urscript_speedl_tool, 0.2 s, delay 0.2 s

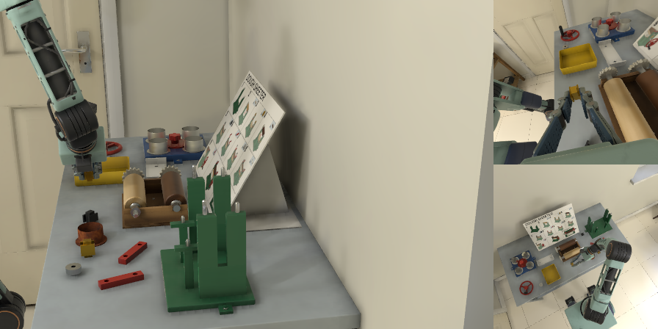R -370 566 1561, -13 65 75, 98 -2 19, 20. Base. Camera 658, 0 33 94, 100 1 0

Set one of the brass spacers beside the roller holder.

speedl(in_tool([-0.044, -0.002, 0.036, 0.00, 0.00, 0.00]), a=5)
rq_move(253)
set_base([0.000, 0.000, 0.00])
